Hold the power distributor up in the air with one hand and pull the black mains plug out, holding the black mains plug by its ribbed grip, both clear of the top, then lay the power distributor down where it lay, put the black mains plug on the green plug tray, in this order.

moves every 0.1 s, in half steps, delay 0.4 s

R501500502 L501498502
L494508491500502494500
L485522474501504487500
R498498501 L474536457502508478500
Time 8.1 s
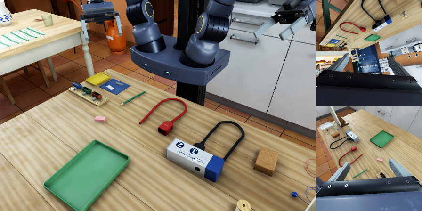C538 R448572448524560423405500470110e448498559 L579563414421551467520471406110e575496481

L469546446501510471500
L465550441502510467500
L465550441501510465500
L464548443499512466500
L464548443499512466500
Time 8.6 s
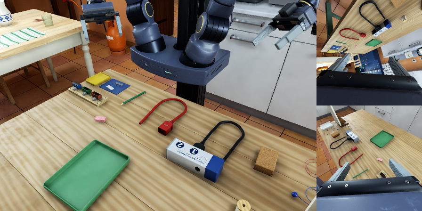C538 R448572448524560423405500470110e448498559 L575569407427561471512470405110e575496479

L465548445499510466500
L464548448497510465464
L463546450497510465500
L463544450497512467500
L463544452497510467500
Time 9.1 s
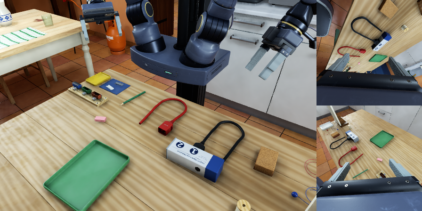C538 R448572448524560423404500470110e448498559 L565583390447582479492471405110e577498470

L463544452497510465500
R505502491501500502500 L463540457497510465500
R511506474501502504460 L461540457495510467500
R518514454500502506460 L461540457495510467500
R527518438501504508460 L462540459495510465500
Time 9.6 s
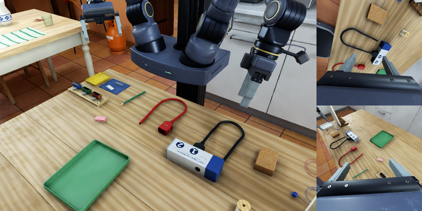C538 R448572448524560423404500470110e448498559 L555596376474595482473475407074e574501456

R532520431501506508500 L461538462495510465500
R537520431499508507460 L463536463495510465500
R544522433496510506460 L462536464495510465500
R549522439495512504468 L461536466495508465500
R550522447497512503500 L462532470494508468500
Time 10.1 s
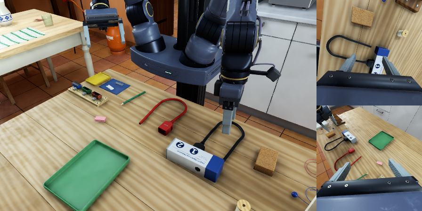C538 R453576436519562424404496473100e445498549 L544608364504598480457484411074e561506440

R544518459496512501500 L469526476494506474500
R539514469496510500500 L475520480495506478500
R528510478496508500500 L479516485497504482500
R518506486 L485510491497502488500
R507500497498502501500
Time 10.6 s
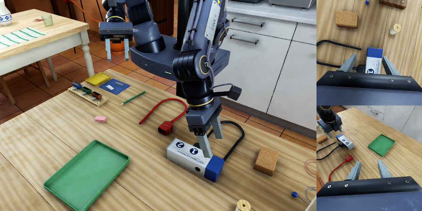C538 R465583419509561421402491482047e451498528 L534618354532591475446495416074e539516429

hold
hold
hold
hold
hold
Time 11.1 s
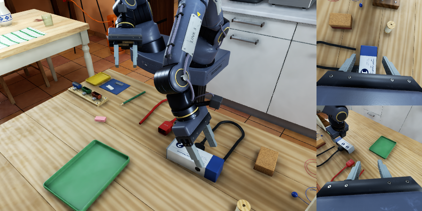C538 R471585414505559419401490488047e456499520 L530621350541587472444500417074e528523426

R500498504 L500496504
hold
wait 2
L509514496
L517530493
L522540489
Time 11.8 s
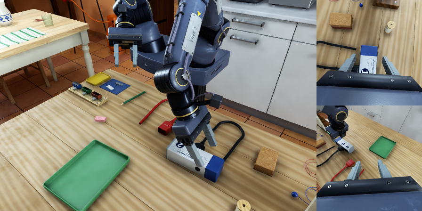C538 R470585414504559419401490488047e455499520 L530621351541587472444500417074e528522426

L523542488
L520538490500502500500
L514526492499502498460
L507514495499500498460
L502504499500500500460
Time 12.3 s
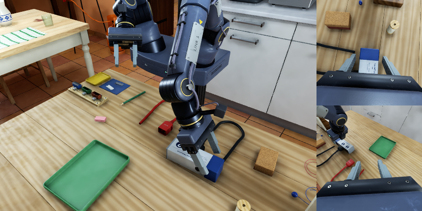C538 R470585414505559419401490488047e455499520 L534628348541587472444500417074e528526423

L501500502500500500460
L501498504500500500460
L501498502500500500490
L501498502500500500490
L501498502498500501490
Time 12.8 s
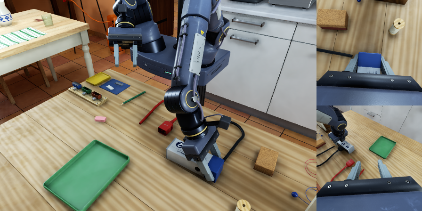C538 R470585414505559419401490488047e455499520 L536633347542586472444501417055e528530420

hold
L501498502500500500500
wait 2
R507500497500502500500 L498480505498498501500
R514504492497504499500 L493458509499494503500
R523506488496506500500 L484434515499488503500
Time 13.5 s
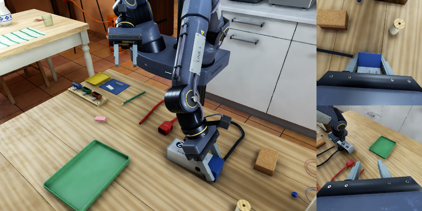C538 R470585414505559419401490488047e455499520 L536633347542586472444500417055e528530420

R529510486495510498500 L475418523501484502500
R540512482495512498500 L465416536500480504500e506464530
R544514480495512498500 L452426547500474504500e499470529
R542516481494512496500 L440444559500470504500
R535518479494510496500e534516461 L429458565500468504500
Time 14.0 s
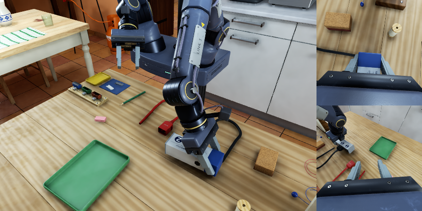C538 R473586412502558418401491490047e457500517 L535626348542586473448499415055e528526423

R522518474497508497500e527518461 L427470566500468504500
R512518471497504499500e513520462 L430476563500470504500
R502516473 L439480557500474504500
R500514478 L447484550500478504500
R500510483 L458486541500482504500
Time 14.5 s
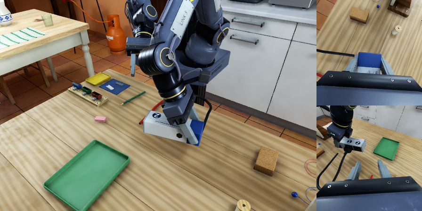C538 R484590406495554416400494502047e467503507 L521609361545588483470496405055e525518432

R499508487 L469488530499486503500
R500504494 L483492518
L495496509501498502500
hold
hold
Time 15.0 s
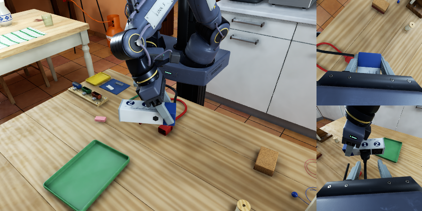C538 R486595399494553415400494504047e469508499 L505605375545589492493495400055e519517437

hold
L499496503501500502500
hold
R500502494
R497510482
R498518473
R498522468498500501500
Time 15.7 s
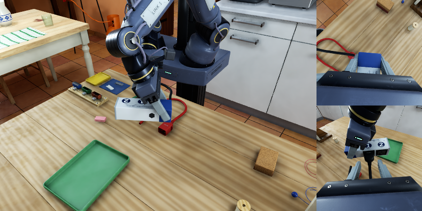C538 R486596398494553415400494503047e469508498 L503604377545589494497495400055e518517438

R499518470 L499496503501500502500
R497514475498500501460
R498508486498500501460
R500504494500500500460
hold
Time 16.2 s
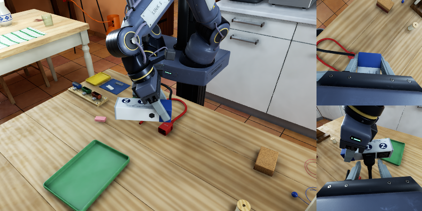C538 R485600391494552415400494504047e469513493 L503604376545589494497495400055e518517438

R499498503500500500460
R500498504498500501466
hold
hold
hold
